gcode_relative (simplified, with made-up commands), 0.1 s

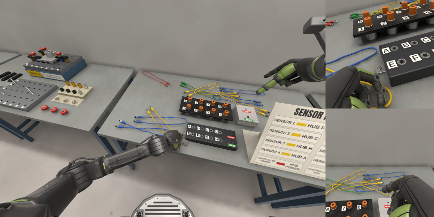R 455 -353 355, 29 37 -88, 77 -64 -1, 72, tips 15 -12 123, 15 106 124, 6 44 75, -10 40 66, -21 39 59. L 402 -90 -5, -6 -42 -91, -99 13 1, 0, tips 20 -36 106, 23 -48 107, 6 -43 68, -10 -40 60, -21 -40 54. Base. Head 0 48. Camera 101 -2 618, 67 0 -74, 0 -100 0

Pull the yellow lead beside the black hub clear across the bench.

T1 G91 G1 X0.0 Y0.0 Z0.0 A0.0 B0.0 C0.0 S71.6
T2 G91 G1 X0.3 Y0.5 Z2.6 A0.3 B-0.2 C0.2 S0.0
T2 M100 (middle) 0.0 0.0 -1.0
